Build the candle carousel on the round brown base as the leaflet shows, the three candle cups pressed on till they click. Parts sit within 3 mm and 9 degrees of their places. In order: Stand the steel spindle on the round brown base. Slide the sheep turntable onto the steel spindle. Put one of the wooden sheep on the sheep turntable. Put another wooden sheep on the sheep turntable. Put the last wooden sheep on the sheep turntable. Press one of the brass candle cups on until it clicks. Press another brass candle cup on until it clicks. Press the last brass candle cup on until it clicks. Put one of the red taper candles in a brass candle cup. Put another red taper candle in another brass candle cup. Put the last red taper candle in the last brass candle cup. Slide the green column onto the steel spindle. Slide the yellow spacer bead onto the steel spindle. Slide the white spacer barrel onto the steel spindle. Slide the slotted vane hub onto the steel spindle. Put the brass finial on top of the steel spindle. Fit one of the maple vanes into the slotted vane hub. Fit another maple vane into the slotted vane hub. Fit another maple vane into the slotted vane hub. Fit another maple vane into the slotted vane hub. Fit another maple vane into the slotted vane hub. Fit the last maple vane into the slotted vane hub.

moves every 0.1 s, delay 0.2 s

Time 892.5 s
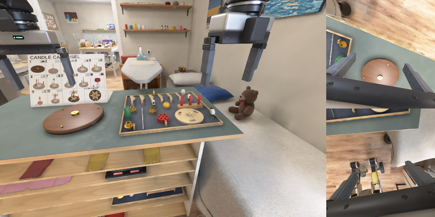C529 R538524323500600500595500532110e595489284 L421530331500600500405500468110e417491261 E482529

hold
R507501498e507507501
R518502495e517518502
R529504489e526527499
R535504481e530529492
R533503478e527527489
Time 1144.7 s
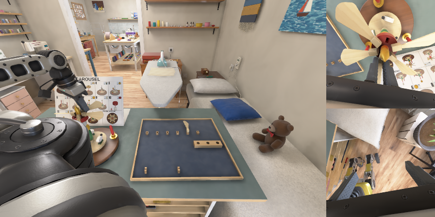C534 R603524208500600500565500424110e593503145 L415581363510599513415501552021e394527285 E550534

hold
hold
L500486500
L503474500500499500507e501497503
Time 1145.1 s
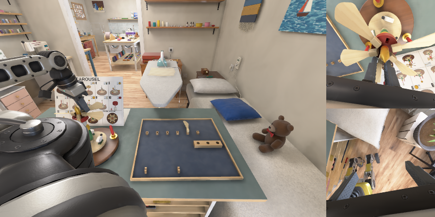C534 R603524208500600500565500424110e593503145 L415581363510599513415501552017e394527285 E550534

L520480503500497500500
L539495507500495500509
L549506509499493501500
L550512509499493501504
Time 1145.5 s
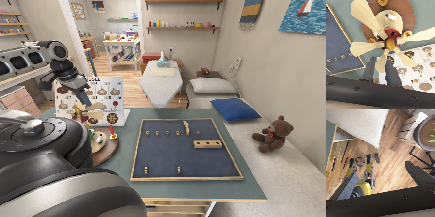C534 R603524208500600500565500424110e593503145 L423574364509599514413501549030e395525289 E550534

L550515508500493501500
L549517508500493500500
L548520508500493500500
L548522508500494500500
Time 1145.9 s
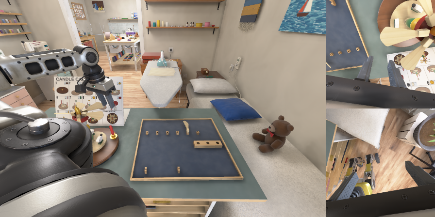C534 R603524208500600500565500424110e593503145 L445580368506599514408500539034e400525302 E550534

L547523508499494500500
L547523508499493500500
L546524508500493500500
L546524508500494500500
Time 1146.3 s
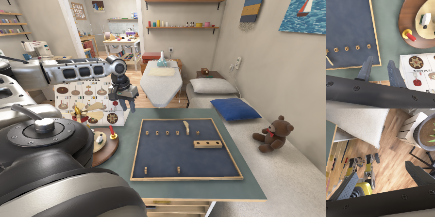C534 R603524208500600500565500424110e593503145 L465590372504599513405500530034e409529317 E550534

L546523508500494500500
L547522508500493500500
L547522508500493500500
L548522508499494499500e539515523
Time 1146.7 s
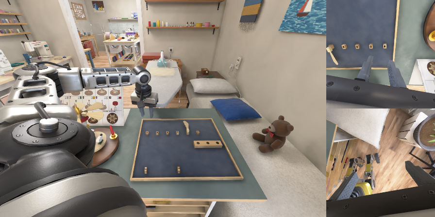C534 R603524208500600500565500424110e593503145 L485600376502599513402500520034e423536330 E550534

L548521508499494499500e542514520
L548520508500494500500
L547522507500493500500
L547522508500493499500
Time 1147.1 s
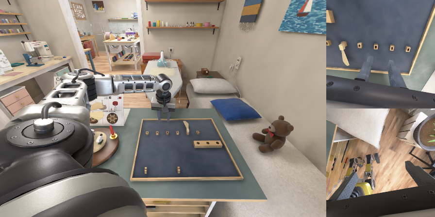C534 R603524208500600500565500424110e593503145 L506609379501599512401500511034e442543340 E550534

L547521508500494499500
L546521508500494499500
L540518506500495499500
L531514505500496499500
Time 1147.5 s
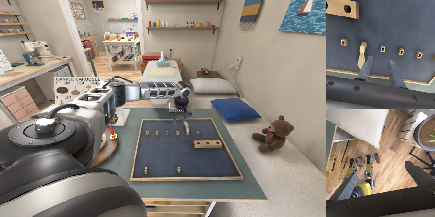C534 R603524208500600500565500424110e593503145 L524617383501599511400501502034e458549343 E550534

L517507503
hold
L500500501
hold
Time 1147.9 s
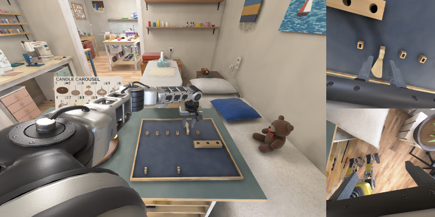C534 R603524208500600500565500424110e593503145 L534622384501599511400501497034e473553342 E550534

hold
L500507500500500499489
L500513500501500499500
L500514500
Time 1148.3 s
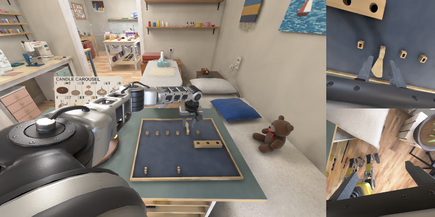C534 R603524208500600500565500424110e593503145 L534623385502599511400502497030e473554342 E550534

L500510500
L500505500
hold
hold
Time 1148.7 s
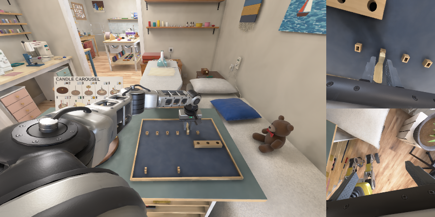C534 R603524208500600500565500424110e593503145 L534628385502599512400503497023e474556341 E550534

L500500500500500500476
hold
hold
hold
hold
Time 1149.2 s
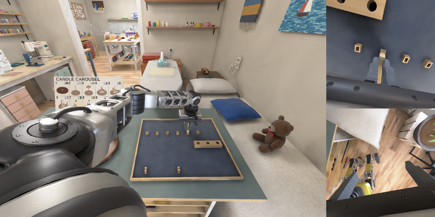C534 R603524208500600500565500424110e593503145 L535628385502599512400503497011e474556341 E550534

hold
L500491500
L498481500500499500500
L490473498500494500500
L481474496500489500500e478485505
L473477494500485501500
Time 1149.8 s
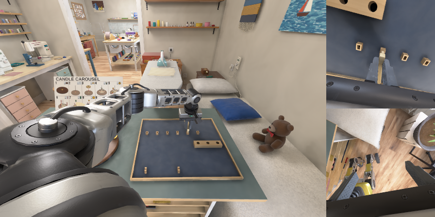C534 R603524208500600500565500424110e593503145 L534622385502599512400503496011e470553342 E550534

L468480492499483501500
L466481491499482501500
L466481492499481501500
L467480492500481501500
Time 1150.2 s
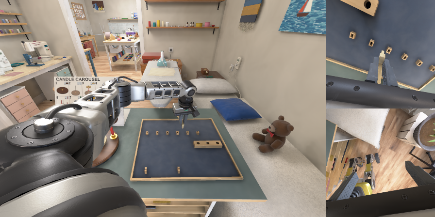C534 R603524208500600500565500424110e593503145 L524614382499599513403502477011e460549343 E550534

L467480492500481501500
L467480492500481501500
L467479492499481501500
L467479492499481501500
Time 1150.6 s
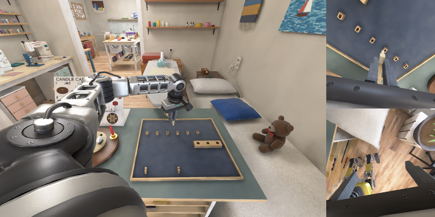C534 R603524208500600500565500424110e593503145 L507604378494599512415501447011e444544340 E550534

L467479492500482501500
L466478491500482501500
L466478491500481500500
L467478492500481500500
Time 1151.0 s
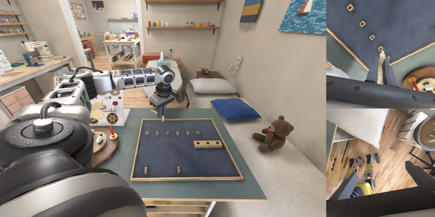C534 R603524208500600500565500424110e593503145 L495596375491599510431500428011e435540337 E550534

L467478492500481501500
L467478492500481501500
L467479491499481500500
L467481491499482500500
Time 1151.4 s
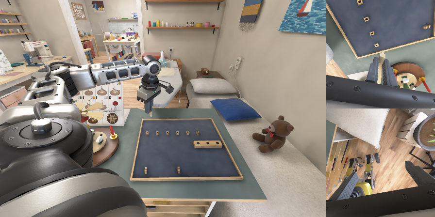C534 R603524208500600500565500424110e593503145 L479585370488599507457501410011e422535329 E550534

L467483491500482501500
L467484492500481501500
L467484492500481501500e482497482
L467485492500481500500e483498481
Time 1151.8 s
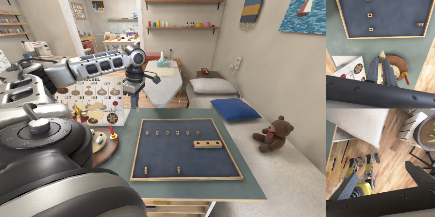C534 R603524208500600500565500424110e593503145 L464577366486599503483500401011e413531321 E550534

L467487491500482500500e484499481
L467487491499482501500e485493480
L468487491499481501500e486484478
L467488491500481501500e487479476
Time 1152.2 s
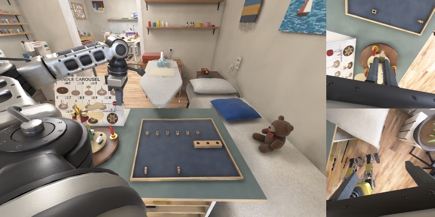C534 R603524208500600500565500424110e593503145 L450571362486599499511500401011e406530313 E550534

L467489492500481501500e489478476
L467490492500481500500e491475475
L468492492500482500500e494473475
L468493491500482501500e496472474
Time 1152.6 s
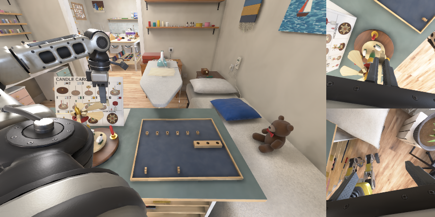C534 R603524208500600500565500424110e593503145 L436566358486599494539500408011e402520302 E550534

L468494491500481501500e499473477
L467494492501481501500e499481479
L467494492501482500500
L468495492500482500500
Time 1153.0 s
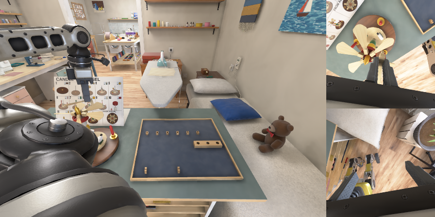C534 R603524208500600500565500424110e593503145 L422563354487599490563501423011e401510292 E550534

L470497492499482501500
L477505494500486501500
L485514496500491501500
L492521498
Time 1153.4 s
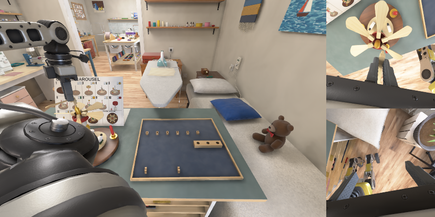C534 R603524208500600500565500424110e593503145 L410561351490599488580501440011e400508288 E550534

L497523499500499500500
L500523500
L501520500
L501512500
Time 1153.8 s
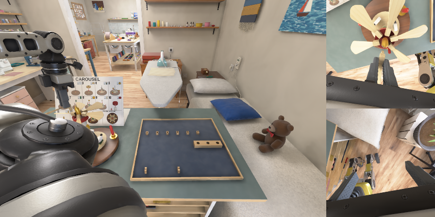C534 R603524208500600500565500424110e593503145 L406570350490599487585501447011e399510286 E550534

L500504500
hold
hold
L500502500
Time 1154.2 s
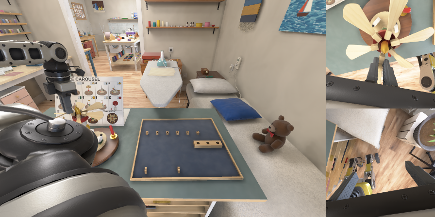C534 R603524208500600500565500424110e593503145 L406574350490599487584501446011e399511287 E550534

L501504500
L501506500
L500506500
L500507500
L500507500
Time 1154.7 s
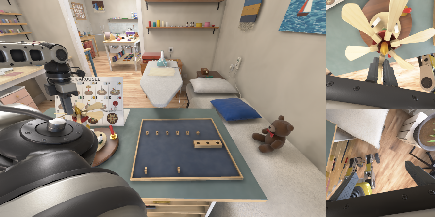C534 R603524208500600500565500424110e593503145 L406576350490599487584501446011e398511287 E550534

hold
L500501500
hold
hold
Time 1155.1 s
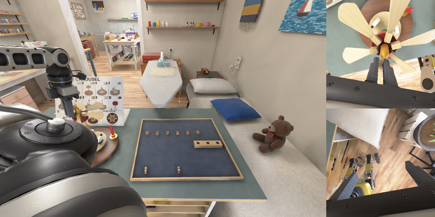C534 R603524208500600500565500424110e593503145 L406578350490599487584501446011e398512287 E550534

L500502500
L500504500
L500505500
L501505500500500500510
L501503500500500500506
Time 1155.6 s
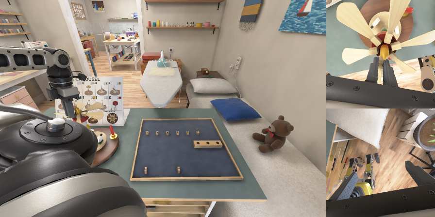C534 R603524208500600500565500424110e593503145 L406580350490599487584501446011e398512288 E550534

hold
hold
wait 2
L500486500
L501472499500500500521
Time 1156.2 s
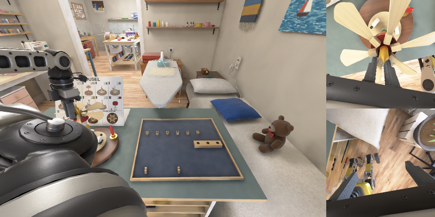C534 R603524208500600500565500424110e593503145 L406581350490599487584501446017e398512288 E550534

L511468492
L521472486500500500540e499494489
L527483484500500500522
L526495485
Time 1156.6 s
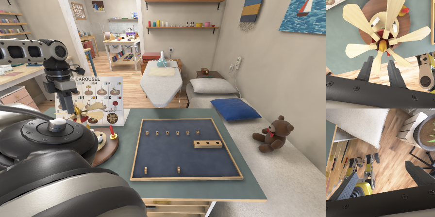C534 R603524208500600500565500424110e593503145 L408571349490599487584501446038e399509286 E550534

L516500490
hold
hold
hold
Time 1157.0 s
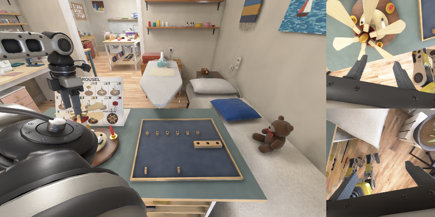C534 R603525208500600500565500424110e593503145 L418567343490599487584502446060e398508282 E550534

hold
hold
hold
hold
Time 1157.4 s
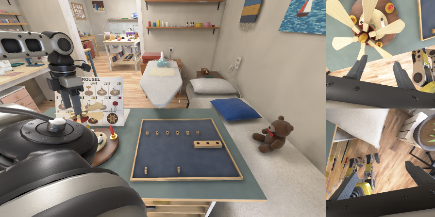C534 R603525208500600500565500424110e593503145 L418567343490599487584501446060e399508282 E550534

hold
hold
hold
hold
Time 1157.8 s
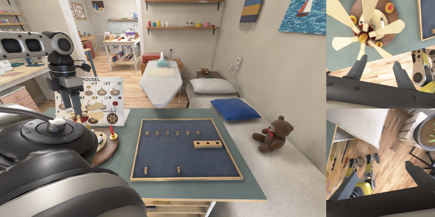C534 R603525208500600500565500424110e593503145 L418567343490599487584501446060e399508283 E550534

hold
hold
hold
hold
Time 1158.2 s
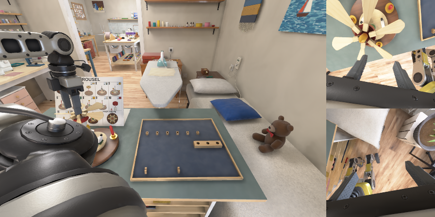C534 R603525208500600500565500424110e593503145 L418567343490599487584501446060e399508283 E550534

done
